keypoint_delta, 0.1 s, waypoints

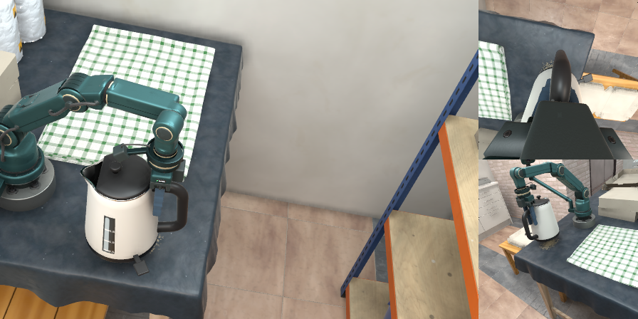R -21 966 717, -3 100 0, -3 0 -100, 24. Camera 1129, 11 74 66, 99 -15 0

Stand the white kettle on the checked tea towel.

R491500532498500477499500525
